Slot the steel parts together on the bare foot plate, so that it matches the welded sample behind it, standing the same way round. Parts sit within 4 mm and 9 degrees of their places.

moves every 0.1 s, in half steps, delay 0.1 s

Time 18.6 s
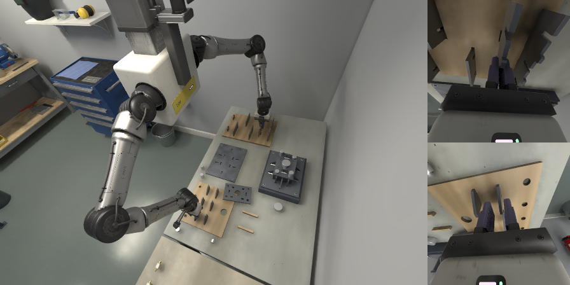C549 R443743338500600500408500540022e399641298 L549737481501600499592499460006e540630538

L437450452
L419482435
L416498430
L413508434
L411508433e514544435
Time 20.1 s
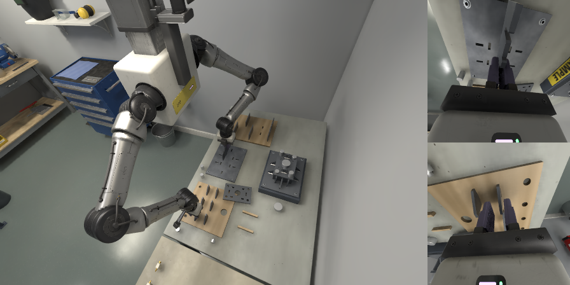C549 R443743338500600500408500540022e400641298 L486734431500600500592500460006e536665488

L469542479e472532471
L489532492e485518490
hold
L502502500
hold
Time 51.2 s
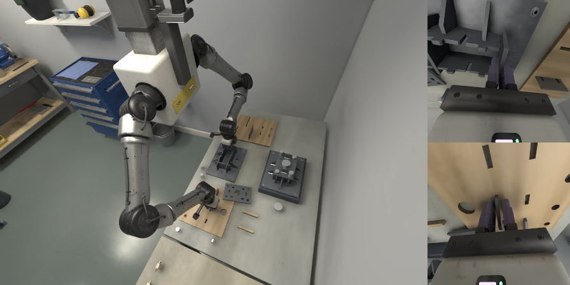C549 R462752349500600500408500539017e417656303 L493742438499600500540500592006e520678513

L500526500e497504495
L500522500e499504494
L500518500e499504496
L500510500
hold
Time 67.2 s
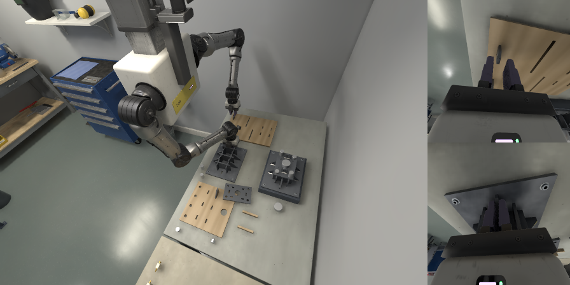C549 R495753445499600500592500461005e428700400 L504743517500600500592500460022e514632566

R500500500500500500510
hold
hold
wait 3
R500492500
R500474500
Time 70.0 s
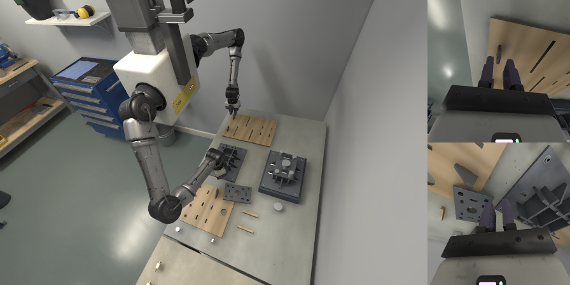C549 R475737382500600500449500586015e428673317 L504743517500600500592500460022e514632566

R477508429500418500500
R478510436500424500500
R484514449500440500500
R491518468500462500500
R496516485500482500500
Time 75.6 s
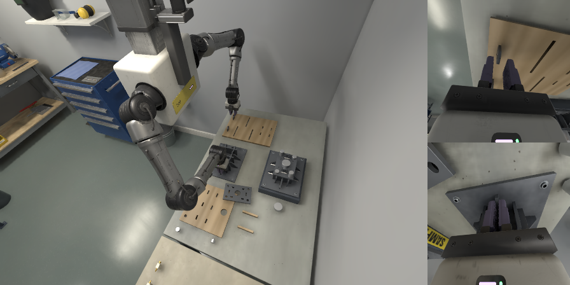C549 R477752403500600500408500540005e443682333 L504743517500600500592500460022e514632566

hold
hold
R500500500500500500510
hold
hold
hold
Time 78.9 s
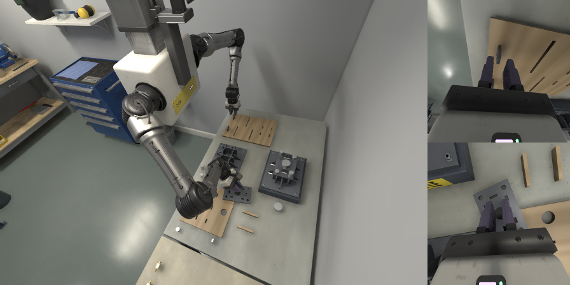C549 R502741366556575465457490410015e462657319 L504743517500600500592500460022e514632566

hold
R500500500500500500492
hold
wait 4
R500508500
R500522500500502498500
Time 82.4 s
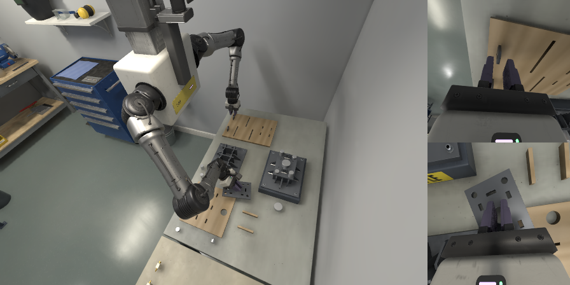C549 R501741370559575470464491407011e459659318 L504743517500600500592500460022e514632566

R491472557503464496500e506496499
R489478559501464496500e496504499
R489478557502462498500e496502499
R489478557502462498500e496502499
R489478557502464498500e494504499
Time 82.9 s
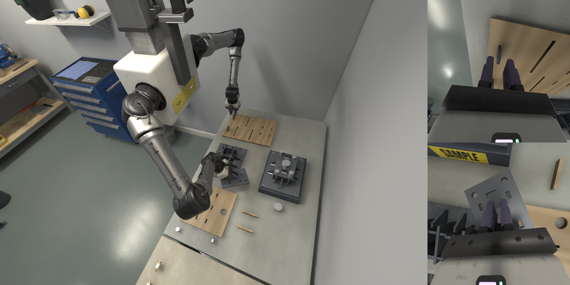C549 R498735386567574494497494400011e459659319 L503743517500600500592500460022e514632566

R487478559502464498500e502502502
R487478559503462496500
R489480557502462498500e512496504
R487478557504464499500e504500503
R485478558504464499500e511498506
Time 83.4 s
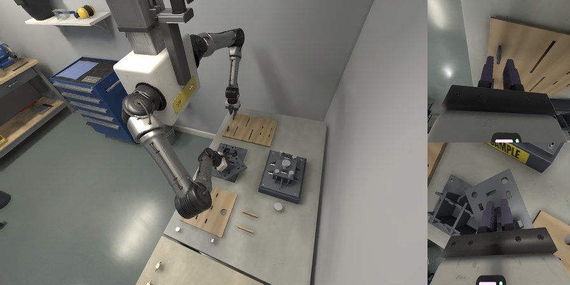C549 R495730401566573518531496405013e461660320 L504743517500600500592500460022e514632566

R485478556504462499500
R487478557502462500500
R485480554502464500500e524492512
R483482556504464499500e516498513
R481486556504464501500e522496516
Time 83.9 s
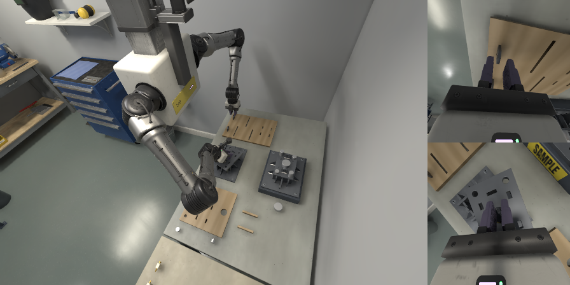C549 R492726416556572542561498421015e467658323 L504743517501600500592500460022e514632566

R486502550504466501500
R491522541502472500500
R492530523502484500500
R494526509500494500500
R498514498
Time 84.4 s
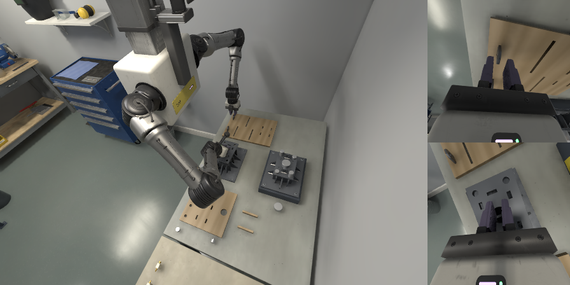C549 R489730427544570556578501437014e471660329 L504743517500600500592500460022e514632566

R500502498
hold
hold
hold
hold
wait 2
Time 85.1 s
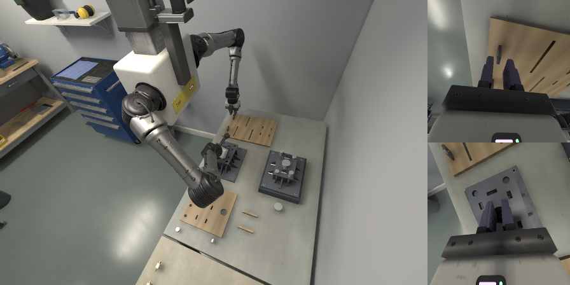C549 R488732427544571555578500437014e471660329 L504743517500600500592500460022e514632566

hold
hold
hold
hold
hold
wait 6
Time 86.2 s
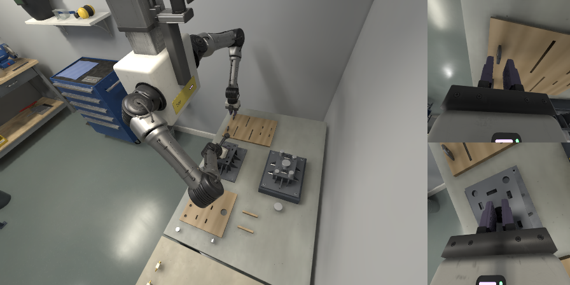C549 R488732427544571555578500437014e471660329 L504743517500600500592500460022e514632566

hold
hold
hold
hold
hold
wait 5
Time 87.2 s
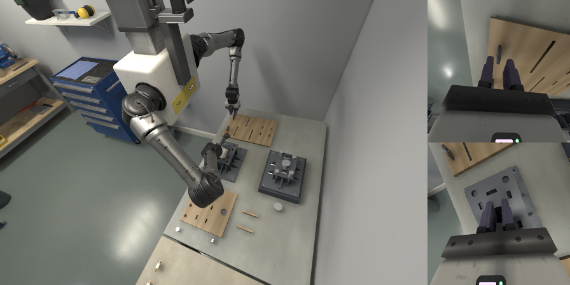C549 R488732427544571555578500437014e471660329 L504743517500600500592500460022e514632566

hold
hold
hold
hold
hold
hold
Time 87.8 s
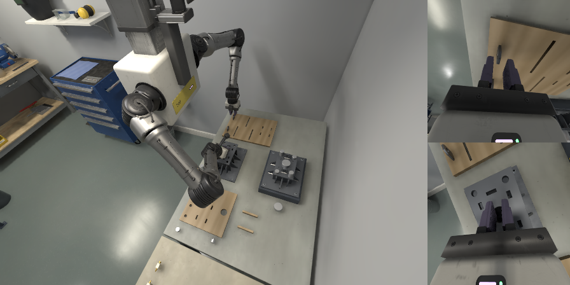C549 R488732427544571555578500437014e471660329 L504743517500600500592500460022e514632566

hold
hold
hold
hold
hold
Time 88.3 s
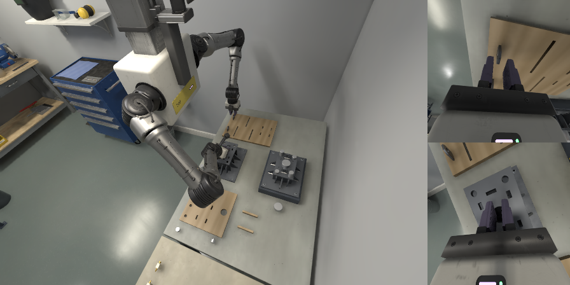C549 R488732427544571555578500437014e471660329 L504743517500600500592500460022e514632566

hold
hold
hold
R498496498497494504500 L500512500500498500500
R498498498497488508500 L500524500
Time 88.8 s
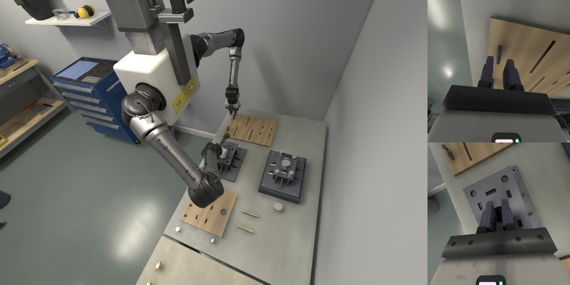C549 R488732427544571555578500438014e472659329 L504744517500600500592500460022e514633565

R501504496497490506500 L502532498
R500510498 L502536500
R498512500 L498530500
R498508500 L498518500
R500512498
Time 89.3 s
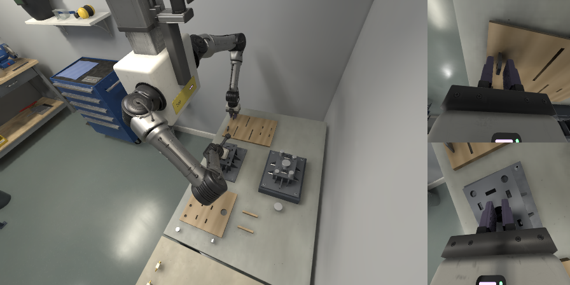C549 R488734427538573556582501442014e474658331 L503752517500600500592500461022e516638562

R498514500 L500502500
R498514498
R500518498
R500520498
hold
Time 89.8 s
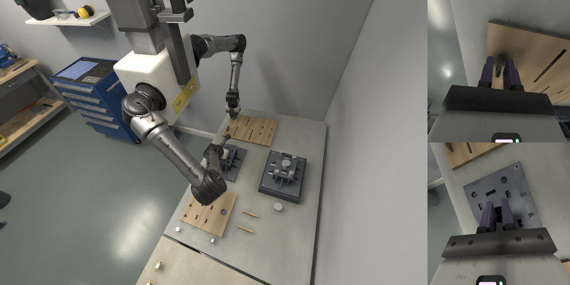C549 R488735427539573556581501442014e474659331 L504752517500600500592500461022e516639562

hold
hold
R498520498500498502500
L500498502
hold
L498498502
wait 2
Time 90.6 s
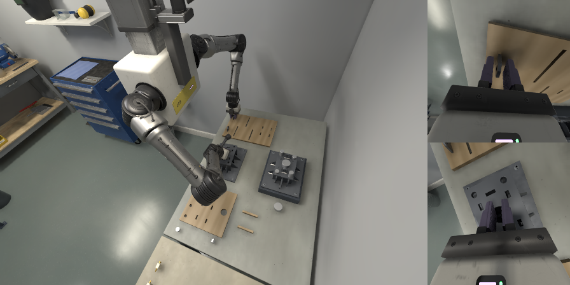C549 R489735427539573556581502441014e474659331 L504752517500600500592500461022e516639562

hold
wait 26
R498506500
R498494500498498502500
R500484500
R500474500
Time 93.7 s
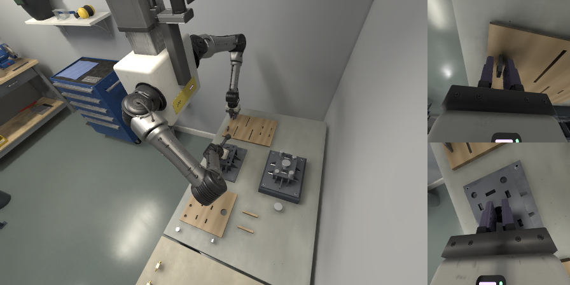C549 R488734427538574556581502442014e475658331 L503752517500600500592500461022e516638562

hold
R500490498
hold
hold
hold
hold
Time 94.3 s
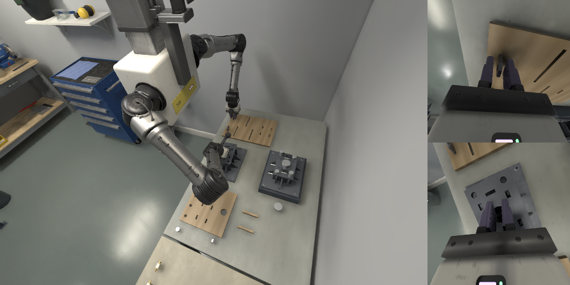C549 R488732427538574556582502442014e476656330 L503752517500600500592500461022e516638562

hold
hold
hold
R500496500
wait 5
R500496498500508498500
R501496496500514498500
R498504498500512500500
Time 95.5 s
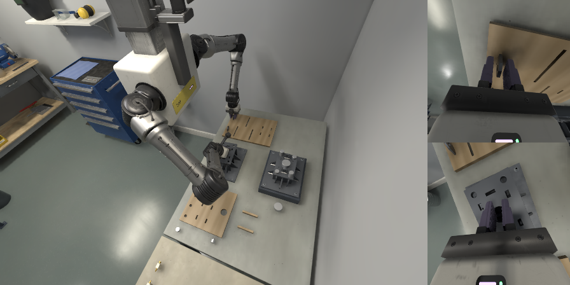C549 R489732427540574554579501439014e474658330 L504752517500600500592500461022e516638562

R500512498
R502512498
R500508498
R498508500
R498508500
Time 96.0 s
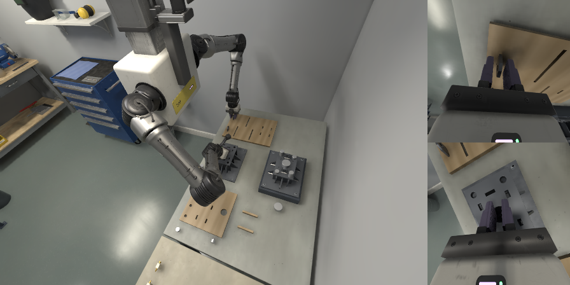C549 R489735426542574553577501436014e472661331 L503752517500600500592500461022e516638562

R500510500
R502506500
R500502500
hold
hold
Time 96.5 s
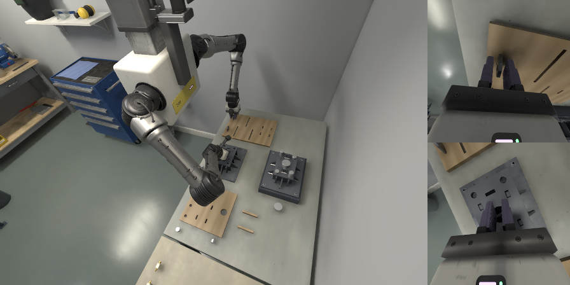C549 R488737426542574552577501436014e472662331 L503752517500600500592500461022e516638562

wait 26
R500500500502500500494
hold
R500500500502498500494
hold
hold
hold
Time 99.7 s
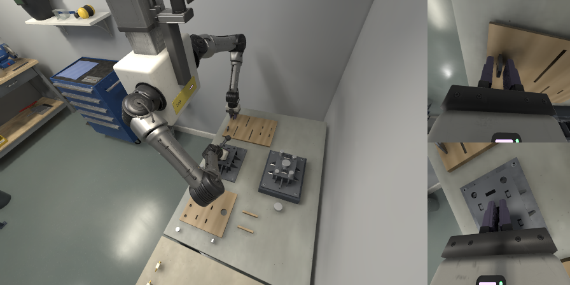C549 R488737426542573553577502437006e472662331 L504752517500600500592500461022e516638562

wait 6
R500496500
R500486500
R500472500
R500460500
R500458500
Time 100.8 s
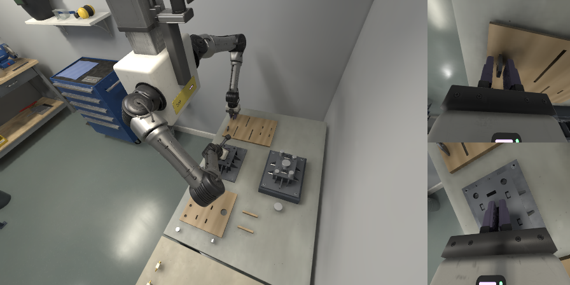C549 R488733426542573553577502437006e473659330 L504752517500600500592500461022e516638562

R502468500
R500482500
R500492500
R500498500
hold
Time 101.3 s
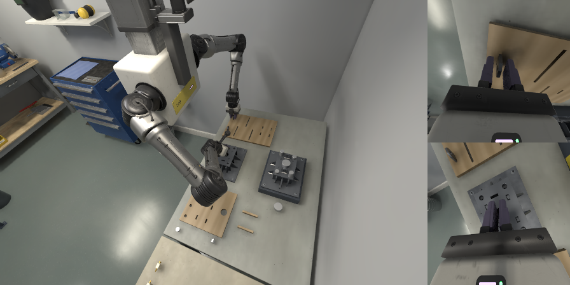C549 R488727426542573553577502437006e475656329 L504752517500600500592500461022e516638562

hold
R500500500500500500532 L500500500500500500478
hold
hold
hold
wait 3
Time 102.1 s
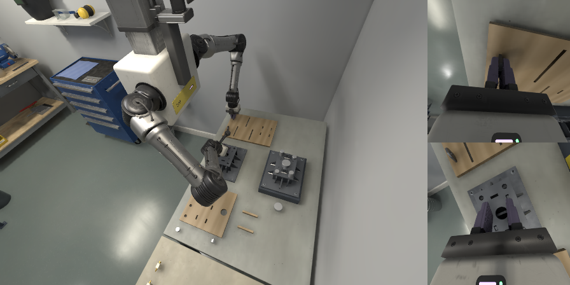C549 R488727426542573553577502437037e475656329 L504752517500600500592500461006e516638562

hold
R499502492498506500500 L500492500
R496504475495516503500 L500476498
R492508450493532507500 L498458488500492500500
R488514423490550511500 L493442465500480500500
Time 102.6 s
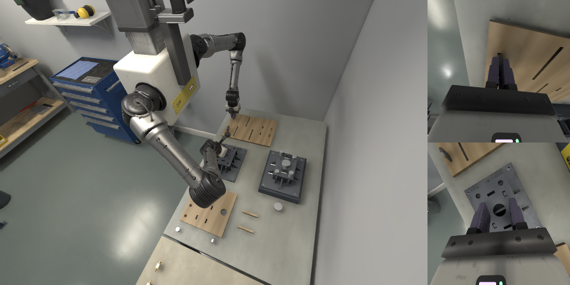C549 R488727421546576546569502428038e471657326 L503747517501600500593500463006e515636564

R483518402489562517500 L490442436500466502500
R482518394489566519500 L485458413500454500500
R483518392491568519500 L486474399500446500500
R478518393493568521500 L484480394500444500500e533556444
R478516395497568522500 L482480394500442500500e532560438
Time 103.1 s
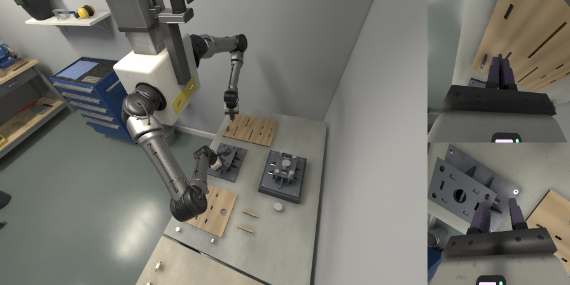C549 R483732394549587510516502401038e453659315 L500737494500600500600500504006e519642557

R480516396499566522500 L484480394500444500500e526562435
R476518395501566522500 L484482396500444500500e521564430
R476518397503568521500 L484482396498444500500e518564426
R475516399507568519500 L484480394498442500500
R475516401509568520500 L484480396500442500500
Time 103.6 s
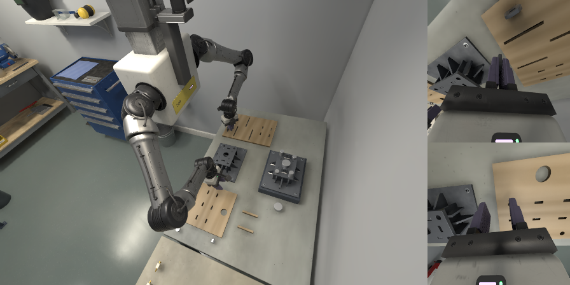C549 R477737367529595487456501410038e438654305 L496731467500600500585500553006e525659538

R475516401511566518500 L484480396500444500500
R475516401514566516500 L484482396500444500500
R475516403516566515500 L485486400500446500500e492554410
R477516403518568513500 L486494409498450500500e487548415
R480514406519568509500 L489504429498462500500e484538437
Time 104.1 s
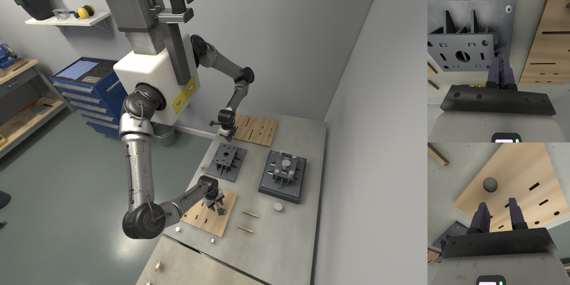C549 R470741341506599490412500453038e423645298 L492728440500600500549500587006e523675515

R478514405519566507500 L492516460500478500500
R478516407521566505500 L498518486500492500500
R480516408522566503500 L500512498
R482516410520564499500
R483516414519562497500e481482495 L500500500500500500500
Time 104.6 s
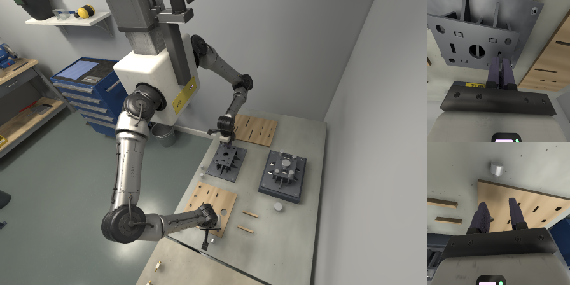C549 R465745316501600507401500512038e412638295 L491731435500600500540500592006e521678511

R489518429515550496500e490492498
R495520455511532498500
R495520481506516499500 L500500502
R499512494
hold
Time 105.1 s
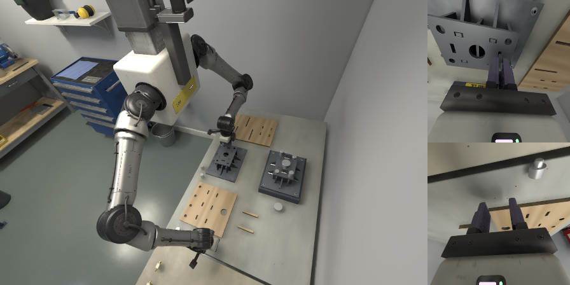C549 R463750305506599515408500539038e411639295 L491731435500600500540500592006e521678511

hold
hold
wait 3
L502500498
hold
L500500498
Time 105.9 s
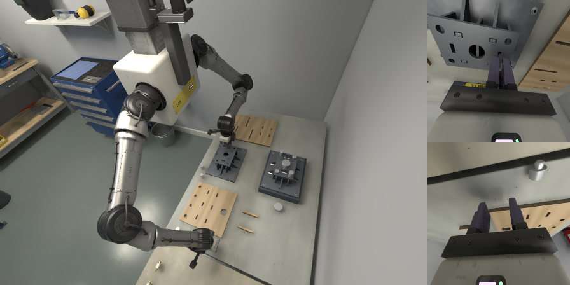C549 R463749305506599515408500538038e411639295 L491731435500600500540500592006e521678511

hold
hold
R498500500500512500500 L500506500500498500500
R496498501500528500500 L500512502
R490498500500552500500 L500516502
R488498500500570500500 L500518500
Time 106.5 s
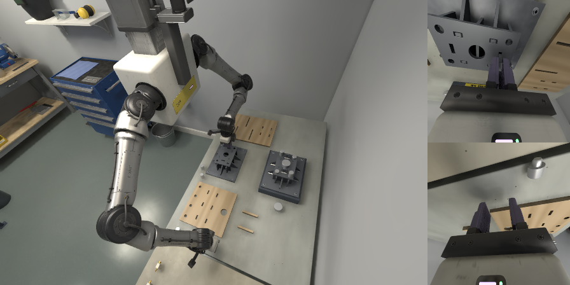C549 R462749305508599514414500551038e409638295 L491732435500600500539500592006e520679511

R486498502500578500500 L500516500
R486496500500582500500 L498512500
R484498499500584500500
R486498500500584500500 L500502498
R486498500500584500500
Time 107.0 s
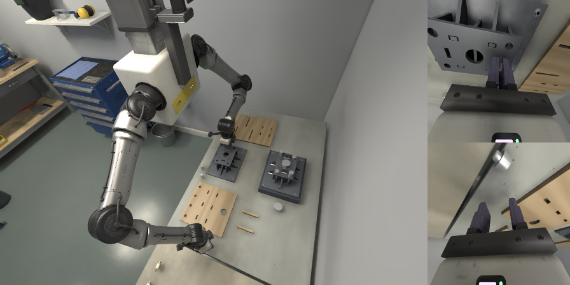C549 R459749305515599505470500595038e403638296 L491735435500600500539500592006e519679511

R484496497500584500500
R484496497500584500500
R484496499500584500500e488500502
R484498499500584500500
R484498497500582498500
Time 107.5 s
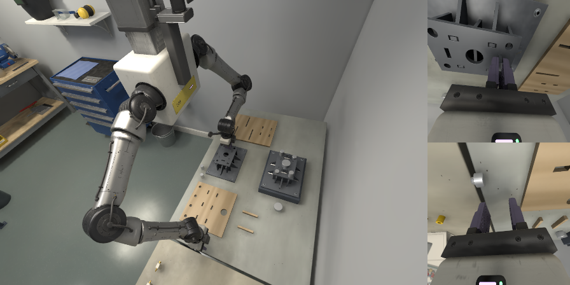C549 R455748305514599493544500590038e398638297 L491735435500600500539500592006e519679511

R482498499500582498500
R482496499502584500500
R482496499502584500500
R482498499500584500500
R482500501500584500500
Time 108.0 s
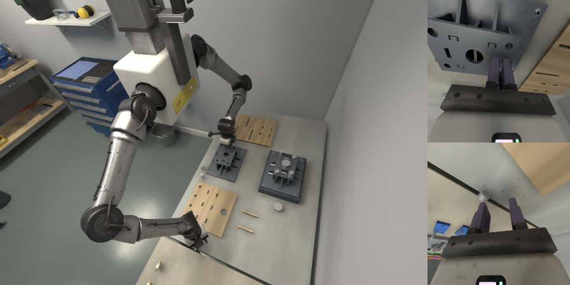C549 R450747305506599486594500535038e395640298 L491735435500600500539500592006e519679511

R484500501500582500500
R484502501500574500500e500506502
R486506502500566500500e504506501
R490510500500548500500
R494512501500528500500
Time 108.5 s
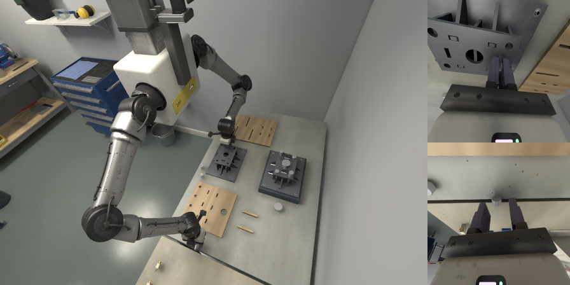C549 R446748306495599485595500468038e395642299 L491735435500600500539500592006e519680511

R496508499500512500500
hold
hold
hold
hold
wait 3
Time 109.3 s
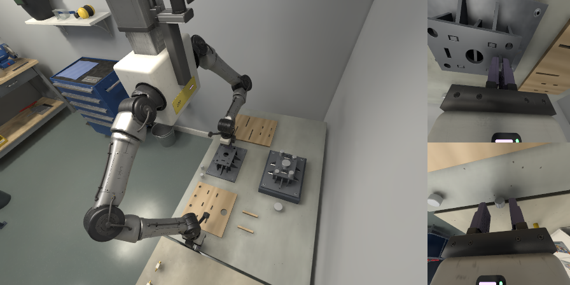C549 R445749305494599486592500461038e395643299 L491735435500600500539500592006e519680511

R500500498
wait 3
R500510498 L500502498498500500516
R501522496500498500500
R499532496
R498534498 L500502500500500500500
R500528500
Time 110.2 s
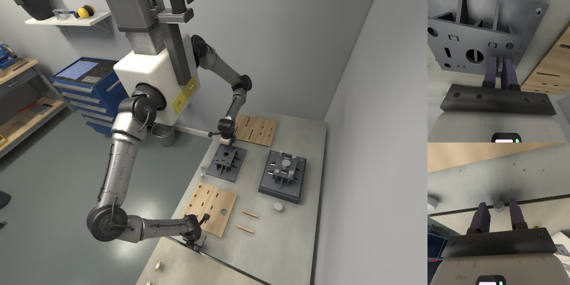C549 R445754305494599486592500461038e396647301 L491735434500600499539501592022e519680511

R502518502 L500500502
R500508500
L500498500
L500484500
L500466502500502500500
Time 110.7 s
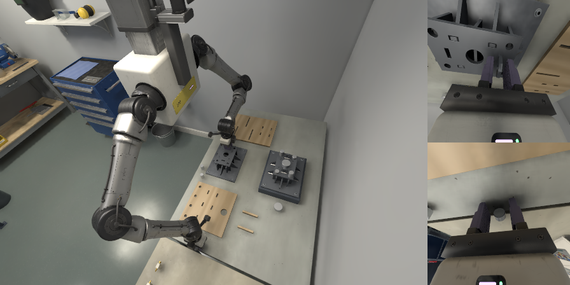C549 R445758305494599486592500462038e397649302 L491735435500600500539500592022e519679511

L500440512500510500500
L502430529500524500500e532466517
L501460557500548500500e534454542
L501504583500570500500e526448565
L499530599502582500500e516446577
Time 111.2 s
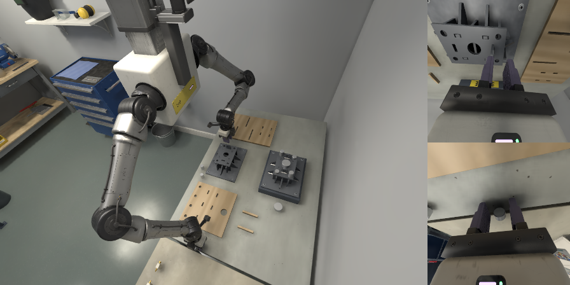C549 R445758305494599486592500462038e397649302 L491723443500600499561501579022e526670520

L500536599502584500500e510446575
L501538597500582500500e507446572
L501540597500582500500
L500538599500584500500
L501538597500582500500
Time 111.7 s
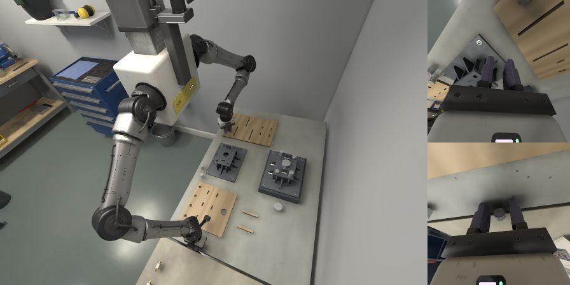C549 R445758305494599486592500462038e397649302 L491733469500600500599500515022e527657538

L500538587500574500500
L501536573500562500500e497468530
L500532549500542500500e497484516
L500524524500522500500e493500509
L499514508e491506505
